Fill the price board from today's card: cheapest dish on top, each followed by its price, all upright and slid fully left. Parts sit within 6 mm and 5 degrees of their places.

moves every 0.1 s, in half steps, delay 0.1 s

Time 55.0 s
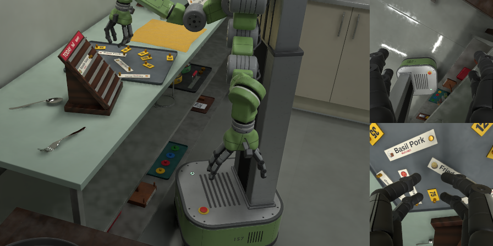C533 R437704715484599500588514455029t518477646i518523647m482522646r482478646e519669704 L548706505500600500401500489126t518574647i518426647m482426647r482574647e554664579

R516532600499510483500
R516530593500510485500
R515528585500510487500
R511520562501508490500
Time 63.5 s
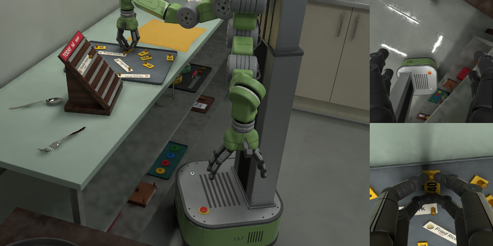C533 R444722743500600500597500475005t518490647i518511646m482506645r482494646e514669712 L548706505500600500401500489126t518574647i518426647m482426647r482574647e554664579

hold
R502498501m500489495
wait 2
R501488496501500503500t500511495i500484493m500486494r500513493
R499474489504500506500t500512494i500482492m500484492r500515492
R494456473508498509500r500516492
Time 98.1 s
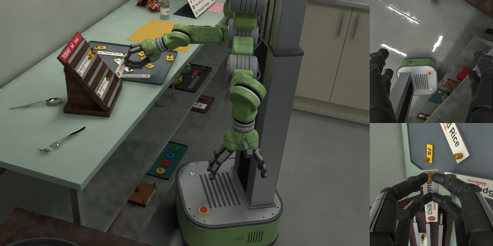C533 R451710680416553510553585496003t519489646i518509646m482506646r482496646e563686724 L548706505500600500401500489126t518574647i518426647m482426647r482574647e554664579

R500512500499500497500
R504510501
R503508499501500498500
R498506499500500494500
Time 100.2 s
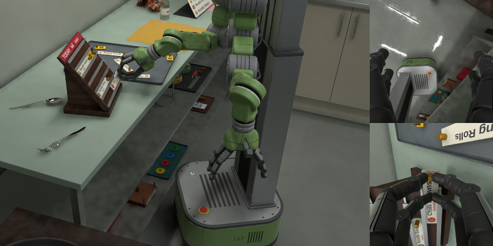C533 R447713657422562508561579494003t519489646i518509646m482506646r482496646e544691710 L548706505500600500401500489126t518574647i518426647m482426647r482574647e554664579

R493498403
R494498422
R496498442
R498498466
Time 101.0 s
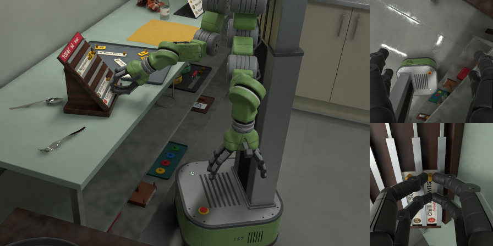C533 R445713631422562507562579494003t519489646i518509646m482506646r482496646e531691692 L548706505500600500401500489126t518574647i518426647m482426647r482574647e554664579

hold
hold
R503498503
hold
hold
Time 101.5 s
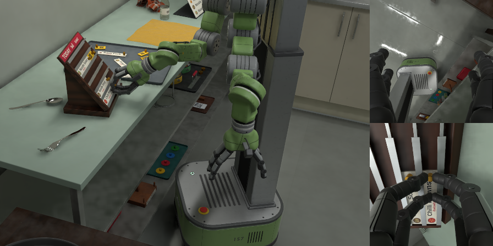C533 R445713631422562507562579494003t519489646i518509646m482506646r482496646e531691692 L548706505500600500401500489126t518574647i518426647m482426647r482574647e554664579

R503496503t499516492i501477488m500477487r500524486
Rt500506498i500492497m500492497r500509497
R506496502t500499500i500501500m500501500r500499500
Rt500499500m500501500
R508492501t500499499i500501499m500501499r500499499
R512488502t500498499i500502499m500502499r500498499
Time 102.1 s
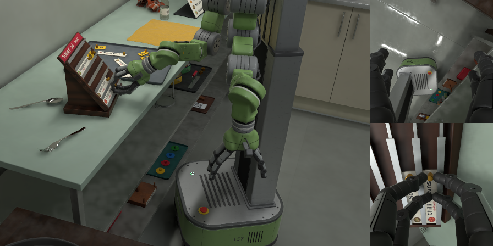C533 R445713631422562507562579494008t519487646i518511646m482508646r482494647e532691692 L548706505500600500401500489126t518574647i518426647m482426647r482574647e554664579

R514486502506494496500t500494500i500506500m500507500r500493500
R515484505512488489500t500489501i500511501m500513501r500484501
R523482520521478480500t500492501i500510501m500512501r500486501
R530482537530468472500t500497500
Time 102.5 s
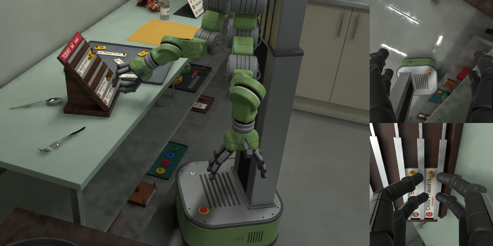C533 R450709633427568506568573508026t519477647i518520647m482519647r482481647e532690693 L548706505500600500401500489126t518574647i518426647m482426647r482574647e554664579

R530486556535460469500
R528492570536454467500
R521500578534450465500
R512504580532450466500
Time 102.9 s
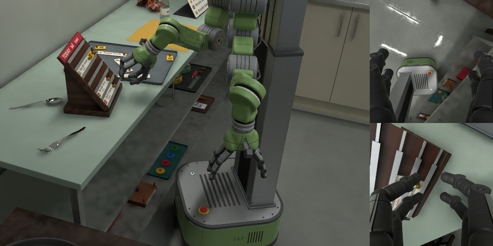C533 R455708645441581503574552543029t519478646i518522647m482522647r482478647e535688698 L548706505500600500401500489126t518574647i518426647m482426647r482574647e554664579

R503508577529448467500
R496508572527446467500
R487508567524444466500
R478508562519442466500
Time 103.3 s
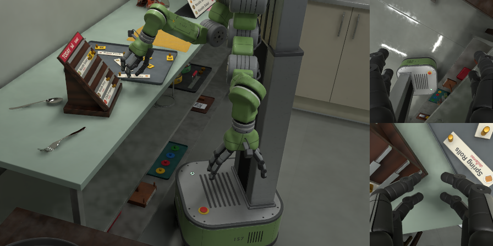C533 R456710661462593502558522578029t519478646i518523647m482522647r482478647e537684701 L548706505500600500401500489126t518574647i518426647m482426647r482574647e554664579

R471508556517442468500
R469506551512442468500
R468506548508442469500
R470506547505446472500
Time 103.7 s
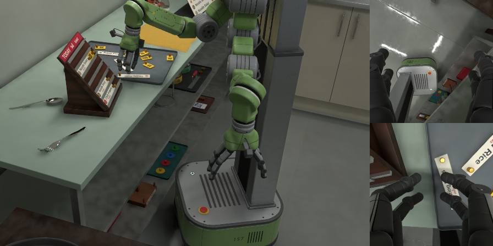C533 R449712673489599500517501599029t519478646i518523647m482522647r482478647e525675697 L548706505500600500401500489126t518574647i518426647m482426647r482574647e554664579

R480504536502460480500
R490502524502474488500
R498500514
R501498504500496500500
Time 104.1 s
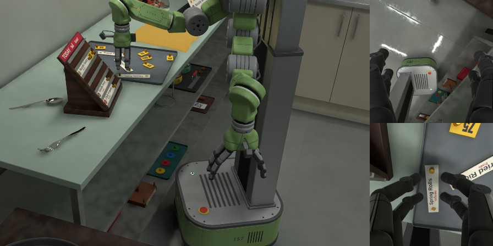C533 R446713679500600500496500600029t519478646i518523647m482522647r482478647e519671697 L548706505500600500401500489126t518574647i518426647m482426647r482574647e554664579

R502500501
hold
hold
hold
R502512501t500504501i500495500m500495500r500506500
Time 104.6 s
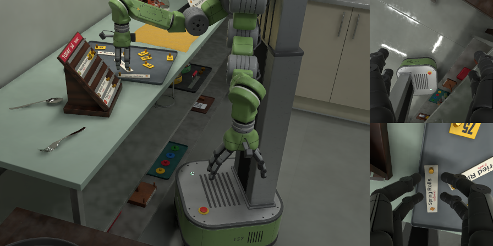C533 R446713679500600500495500600029t519478646i518523647m482522647r482478647e518670697 L548706505500600500401500489126t518574647i518426647m482426647r482574647e554664579

R504524501
R504530501t500505500i500495500m500495500r500506500
R502532501t500506500i500495500m500495500r500506500
R501526503t500506500i500495500m500495500r500506500
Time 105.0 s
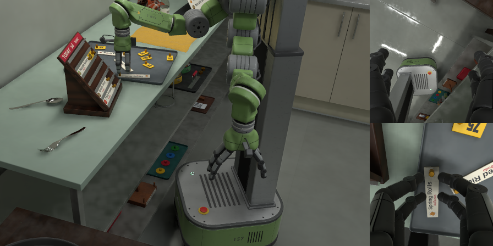C533 R447719679500600501495499600017t519484647i518517647m482517647r482485647e519674697 L548706505500600500401500489126t518574647i518426647m482426647r482574647e554664579

R501518503t500506500i500495500m500495500r500506500
R501508503t500506500i500494500m500495500r500506500
Rt500506500i500494500m500495500r500506500
Rt500501500i500499500m500495500r500506500
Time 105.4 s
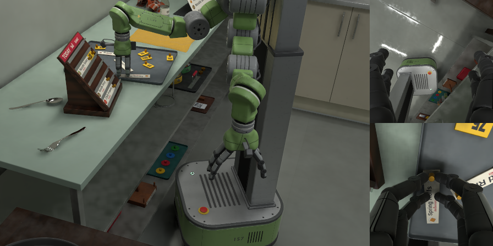C533 R447722679500600500495500600006t519490648i518512648m482511647r482492647e520675697 L548706505500600500401500489126t518574647i518426647m482426647r482574647e554664579

Rt500500499m500494500r500504499
Rt500504498i500496498m500499499
Rt500508497i500490496m500494497r500507496
Rt500511496i500486494m500490494r500512494
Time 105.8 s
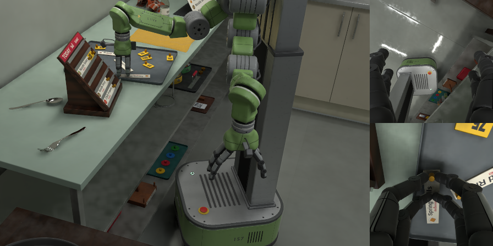C533 R447722679500600500495500600006t519490647i518512647m482508647r482494647e520675697 L548706505500600500401500489126t518574647i518426647m482426647r482574647e554664579

Rt500512495i500483493m500487494r500514493
hold
Rt500510496
hold
hold
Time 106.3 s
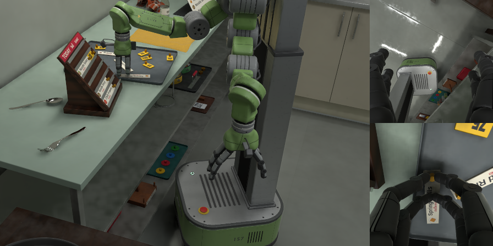C533 R447722679500600500495500600004t519491647i518512647m482507646r482496646e520675697 L548706505500600500401500489126t518574647i518426647m482426647r482574647e554664579

R503488503499502502500t500516492i500476488m500480490r500520489
R505474504501504504500t500523487i500467481m500471483r500529481
R504452506501512511500t500524487i500466480m500471482r500530480
R501434509501522517500
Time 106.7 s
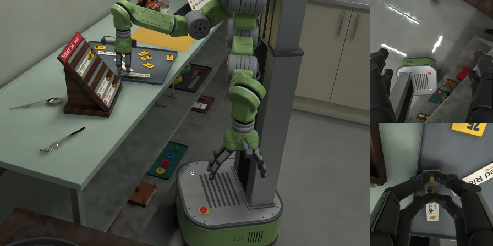C533 R447718679497600501498499600003t519492647i518511647m482506645r482496646e521674698 L548706505500600500401500489126t518574647i518426647m482426647r482574647e554664579

R494428511498538525500
R490428511497550530500i500472483
R486438510491556533500
R485448508486558536500
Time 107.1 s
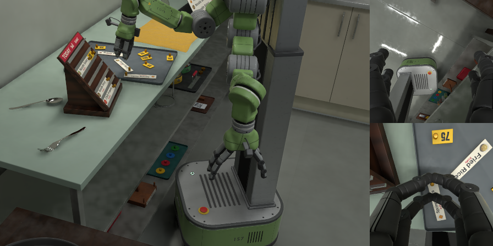C533 R445702681478597503528504596000t519496645i518506645m482506645r482497646e525674699 L548706505500600500401500489126t518574647i518426647m482426647r482574647e554664579

R485454508483556534500m500471482
R485456508480554536500
R485456508476552536500
R487456506472550535500t500516491i500476486m500475485r500526484
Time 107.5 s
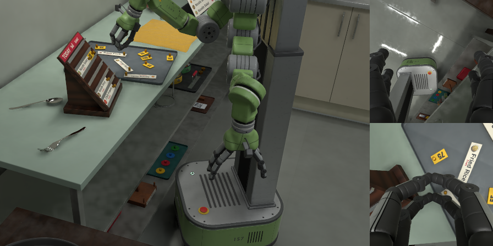C533 R441692682453588504561529574000t519496645i518506645m482506645r482497646e530679699 L548706505500600500401500489126t518574647i518426647m482426647r482574647e554664579

R487454506467548536500t500509494i500485492m500484491r500517490
R487452508465548537500t500502498i500495498m500495497r500506496
R484452505463546536500t500498500i500500499m500499499r500502499
R480454502461542536500i500501500m500499499r500501499
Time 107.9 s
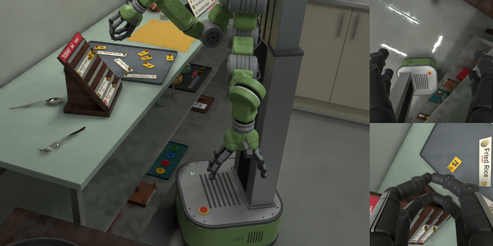C533 R437681684433574505569561538000t519494645i518506645m482508646r482496646e534684701 L548706505500600500401500489126t518574647i518426647m482426647r482574647e554664579

R477462499464538535500
R474470496467534531500t500504498i500494498m500493497r500507496
R477480493476524524500t500512494i500482491m500482490r500519489
R485490495484514516500t500500501i500501502m500501501r500498501
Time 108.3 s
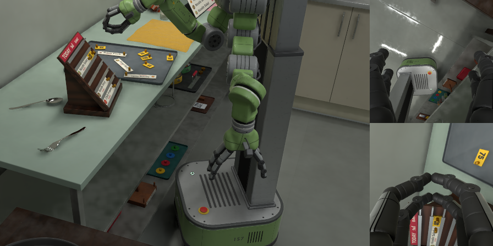C533 R431673683418557508557582502000t519494645i518507645m482508645r482496645e535688701 L548706505500600500401500489126t518574647i518426647m482426647r482574647e554664579

R492496499493506508500t500498502i500501502r500497502
Rt500499501r500497502
hold
Rt500501500i500498500m500498500
R504500501t500495500i500505500m500503500r500494500
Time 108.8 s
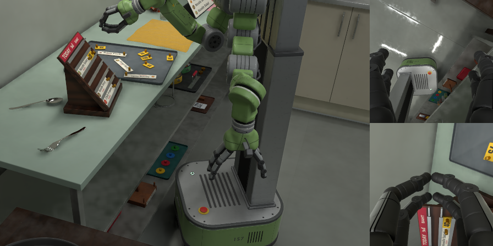C533 R429672682416553509553585496000t519493647i518508647m482509646r482493647e535689701 L548706505500600500401500489126t518574647i518426647m482426647r482574647e554664579

R506506502506496496500t500490500i500510500m500509500r500489500
R510514501513490487500t500485500i500515500m500514500r500485500
R516524501522482478500t500488500i500512500m500512500r500488500
R521536500531474468500
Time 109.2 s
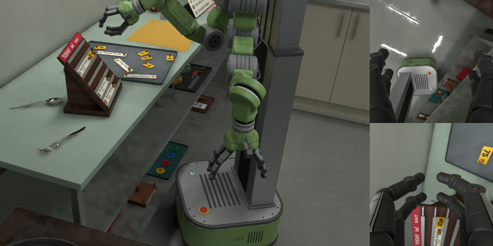C533 R431675682419558508559581505022t519480647i518518647m482518646r482481647e535689701 L548706505500600500401500489126t518574647i518426647m482426647r482574647e554664579

R525544500537466464500t500498500
R528546498538460462500r500499500
R528546498534456460500t500501500m500499500r500501500
R530548499532454460500m500499500r500501500
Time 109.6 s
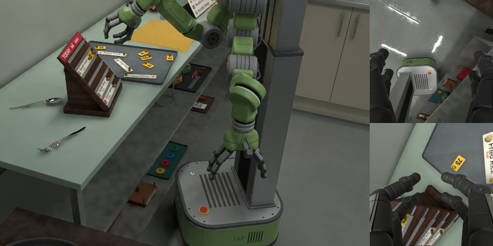C533 R436685681435576507571557542031t519476647i518523647m482523646r482477647e533686700 L548706505500600500401500489126t518574647i518426647m482426647r482574647e554664579

R527548500529450461500
R527548500526448460500
R527548500521448461500i500499500
R528548498519446462500
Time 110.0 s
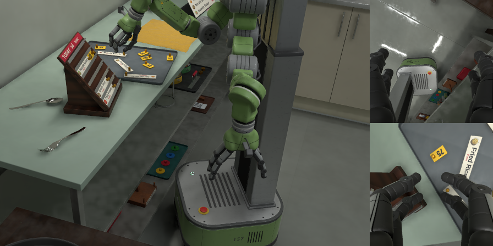C533 R443696681459591505561524576030t519477647i518523647m482522646r482477647e531681700 L548706505500600500401500489126t518574647i518426647m482426647r482574647e554664579

R528548498514444463500
R527548500510442463500
R525544500505444466500
R523542499502450469500
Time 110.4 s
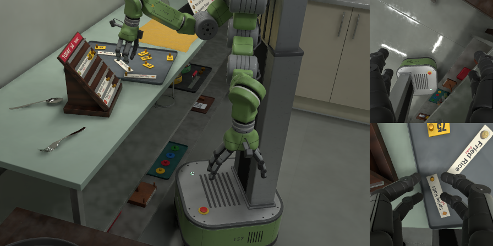C533 R450707680484599502527503596029t519477647i518522647m482522646r482477647e528676699 L548706505500600500401500489126t518574647i518426647m482426647r482574647e554664579

R519532500501462477500
R512520502500476485500
R506508502498488493500
hold
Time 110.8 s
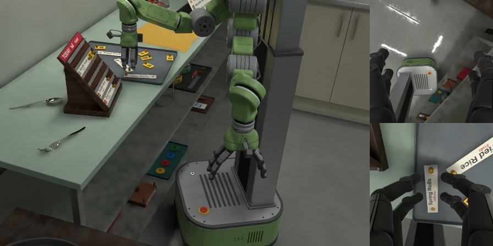C533 R453713680500600500502500600029t519477647i518522647m482522646r482477647e525672699 L548706505500600500401500489126t518574647i518426647m482426647r482574647e554664579

hold
R502510501t500503500i500497500m500498500r500503500
R502524501502500501500t500505500i500494500m500496500r500506500
R502532501t500505500m500496500
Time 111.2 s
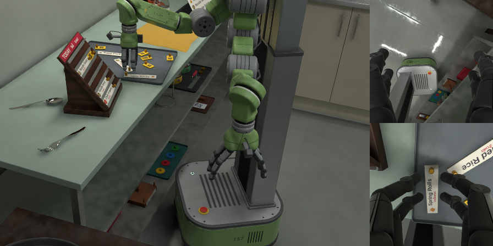C533 R453715680500600500502500600026t519479647i518521647m482522646r482479647e525672699 L548706505500600500401500489126t518574647i518426647m482426647r482574647e554664579

R502532501t500505500i500494500m500496500r500506500
R501526503t500505500i500494500m500496500r500506500
R501516503t500505500i500494500m500496500r500506500
R501508503t500505500i500494500m500496500r500506500
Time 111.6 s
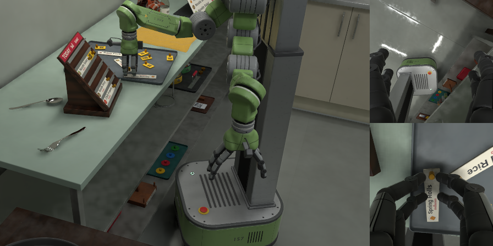C533 R453721680500600501502499600012t519486647i518514647m482517646r482486647e526676699 L548706505500600500401500489126t518574647i518426647m482426647r482574647e554664579

Rt500505500i500494500m500496500r500506500
Rt499500500i500499500m500496501r500506500
Rm500496500r500506499
Rt500500499m500495500
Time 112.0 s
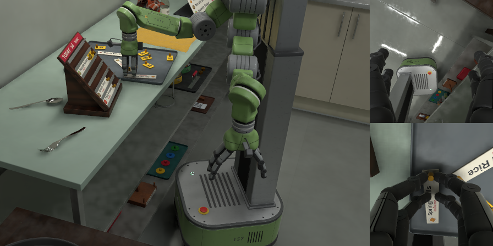C533 R453722680500600501502499600008t518488647i518511648m482512647r482493647e526676699 L548706505500600500401500489126t518574647i518426647m482426647r482574647e554664579

Ri500499499m500494500r500502500
Rm500495500
Rt500502500i500496499m500498499r500502499
Rt500505498i500491496m500494496r500508496
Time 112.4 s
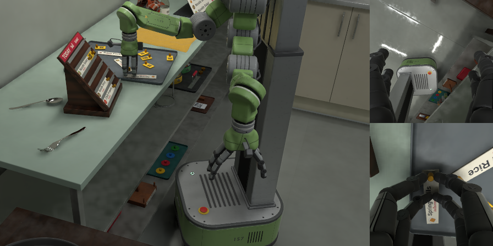C533 R453722680500600501502499600008t518487647i518511647m482508647r482494647e526676699 L548706505500600500401500489126t518574647i518426647m482426647r482574647e554664579

Ri500492497r500507497
Rt500505498i500492497m500494497r500507497
hold
R502496501t500507498i500490497m500491497r500509496
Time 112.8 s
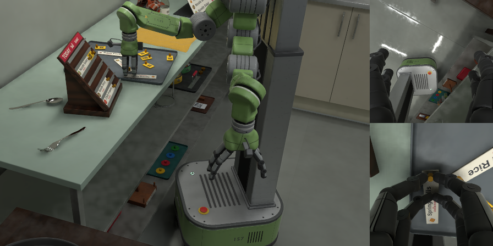C533 R453722680500600501502499600006t518488646i518510647m482508646r482496646e526676699 L548706505500600500401500489126t518574647i518426647m482426647r482574647e554664579

R502488501t500510496i500486494m500487494r500514493
R501478503t500511496i500484493m500486494r500515493
R501462503t500511495m500485493
R501450503i500483492r500515492
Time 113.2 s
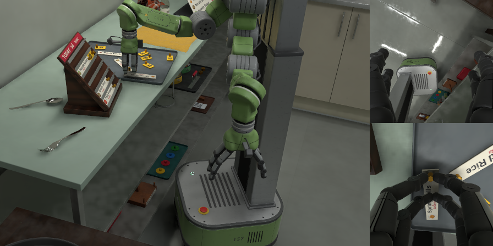C533 R453718680500600501502499600004t518489647i518510647m482508646r482497646e526675699 L548706505500600500401500489126t518574647i518426647m482426647r482574647e554664579

R501454503t500511495m500484492r500516492
R502466501i500482492m500483492e498472499 Le500502500
R502482501t500512495i500481491r500517491
hold
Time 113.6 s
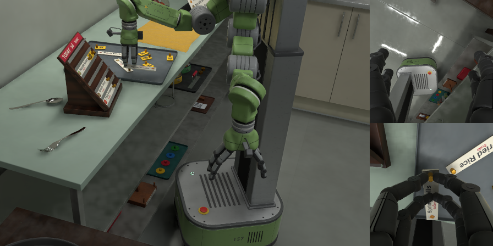C533 R454710679500600501502499600004t518489646i518510647m482508646r482497646e525670699 L548706505500600500401500489126t518574647i518426647m482426647r482574647e554664579

Rt500513494m500482491
Ri500480490r500518490
R501498503m500481491r500519490
R499492504499508504500t500514493i500479489m500480490r500519489
R494482504499518508500
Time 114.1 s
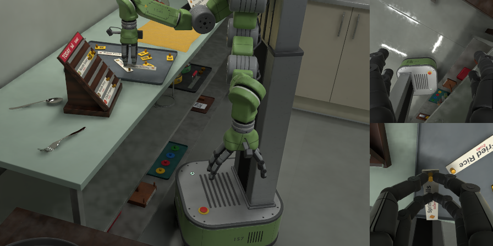C533 R453709680499600500502500600004t518489646i518509647m482507646r482497646e525669699 L548706505500600500401500489126t518574647i518426647m482426647r482574647e554664579

R490468505499530516500i500478489m500479489r500520488
R484458505498544527500t500515493
R479454506494552532500t500516492i500476488m500478488r500522487
R477452505491556535500t500517491i500474486m500475486r500524485
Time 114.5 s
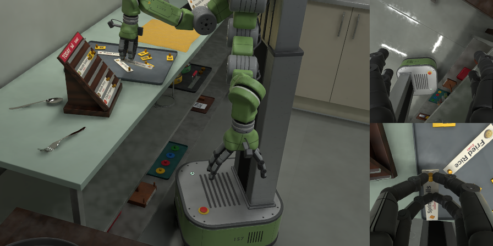C533 R450703680487599501524502597004t518489646i518509647m482507646r482497646e527671699 L548706505500600500401500489126t518574647i518426647m482426647r482574647e554664579

R477452507486558537500
R477454507483556539500
R479456508480554538500
R480456508473552538500
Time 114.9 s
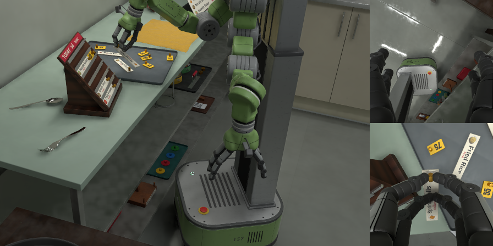C533 R444693681461592502559523578003t518490646i518509647m482507646r482497646e530677700 L548706505500600500401500489126t518574647i518426647m482426647r482574647e554664579

R480454508469550538500
R480452510467548538500
R478454510464546539500
R475458507462544538500
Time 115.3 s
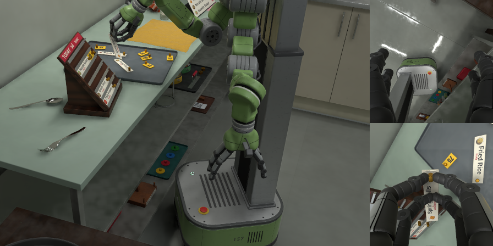C533 R439682683438578503571555543003t518490646i518509647m482507646r482497646e533683700 L548706505500600500401500489126t518574647i518426647m482426647r482574647e554664579

R470462501463540536500
R470468497466534533500
R475480494475524526500
R483490494484514516500
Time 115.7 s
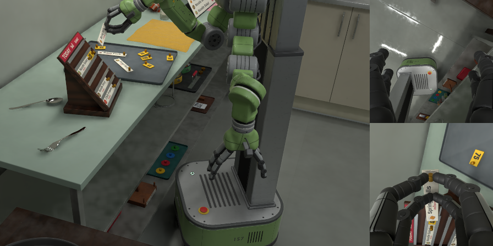C533 R432673683420560506560580505003t518490646i518509647m482507646r482497646e535688701 L548706505500600500401500489126t518574647i518426647m482426647r482574647e554664579

R490494499491506508500
hold
R501500503
hold
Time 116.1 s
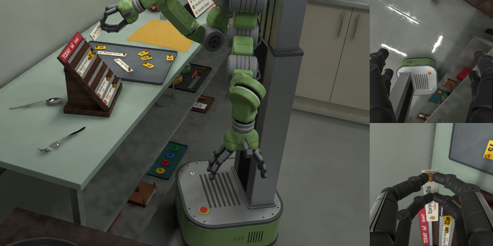C533 R429672682416554507554584495003t518490646i518509647m482507646r482497646e535689701 L548706505500600500401500489126t518574647i518426647m482426647r482574647e554664579

R501500503e489514496
R495504503e487514494
R487510502502502501500e490508497
R485512501e498500499
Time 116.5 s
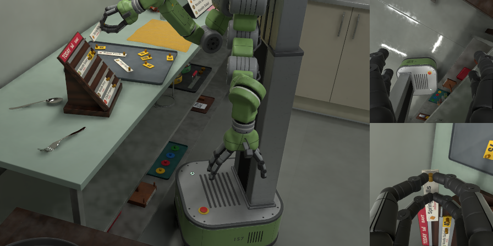C533 R428673682416554507554584495003t518490646i518509647m482507646r482497646e533691700 L548706505500600500401500489126t518574647i518426647m482426647r482574647e554665579

R487514502501502503500
R487512502
R487512502
R493512502
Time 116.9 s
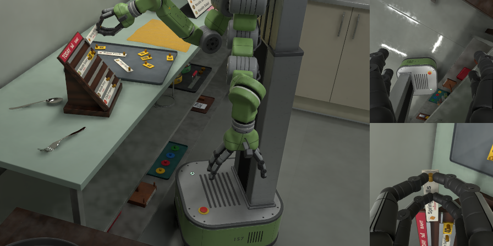C533 R425676682416553509553585495003t518490646i518509647m482507646r482497646e533691700 L548706505500600500401500489126t518574647i518426647m482426647r482574647e554665579

R502512501499500497500
R504510501
R504508501499500497500i501473485
R500504500500500494500
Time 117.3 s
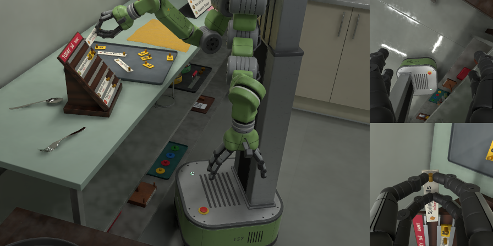C533 R424678682416554508554584495003t518490646i518509647m482507646r482497646e533691700 L548706505500600500401500489126t518574647i518426647m482426647r482574647e554665579

R496500499499500489500
R492498498497500489500
R492498498497500489500
hold
